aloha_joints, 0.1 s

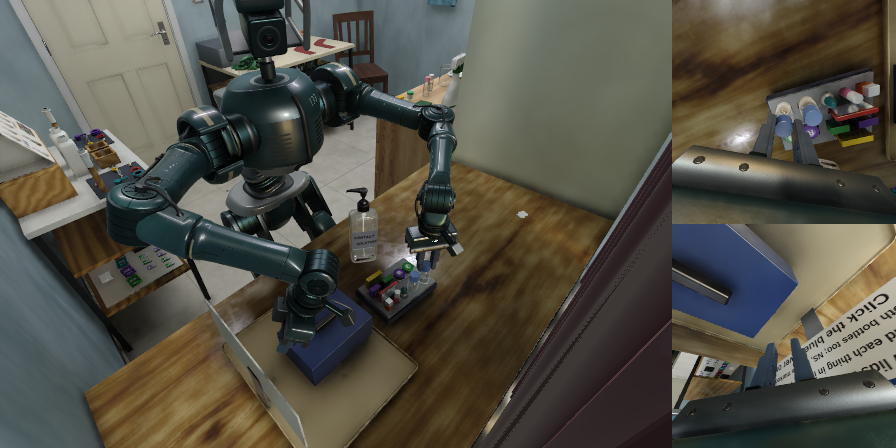R joints 105 47 -121 91 -84 95 -9, 445 -344 135, -27 -32 -91, 75 -66 1, 20. L joints 84 16 -94 75 -95 84 23, 519 51 94, 0 2 -100, -59 -81 -1, 23. Torso joints 348. Base. Camera 799 -509 744, -56 52 -65, 71 71 -5
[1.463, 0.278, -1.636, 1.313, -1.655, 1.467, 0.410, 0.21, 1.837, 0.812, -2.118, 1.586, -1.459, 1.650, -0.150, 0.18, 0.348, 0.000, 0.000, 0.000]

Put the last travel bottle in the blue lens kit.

[1.460, 0.278, -1.637, 1.311, -1.657, 1.464, 0.409, 0.16, 1.837, 0.812, -2.118, 1.586, -1.459, 1.650, -0.150, 0.18, 0.348, 0.000, 0.000, 0.000]
